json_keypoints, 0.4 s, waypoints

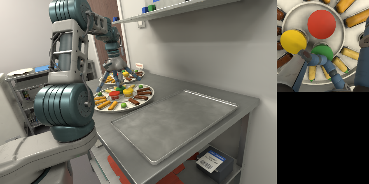R 521 264 54, 1 2 -100, 15 99 2, 0, tips 0 0 151, 116 0 145, 0 14 152, -117 0 145. Base. Camera 186 -472 320, 48 80 -37, 82 -56 -14
{"arm": {"points": [519.4, 261.7, 173.6, 519.0, 253.7, 53.5, 522.1, 273.5, 53.8], "thumb": [0.0, -0.3, 151.3], "index": [116.5, 0.0, 144.7], "middle": [0.0, 13.8, 151.7], "ring": [-116.5, 0.0, 144.7]}, "base": [0.0, 0.0, 0.000]}

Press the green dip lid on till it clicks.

{"arm": {"points": [520.1, 260.0, 183.4, 518.6, 250.2, 63.4, 521.7, 270.0, 63.5], "thumb": [0.0, 3.7, 149.3], "index": [105.0, 0.0, 152.0], "middle": [0.0, 2.2, 146.9], "ring": [-105.1, 0.0, 152.0]}, "base": [-0.1, 0.0, -0.001]}
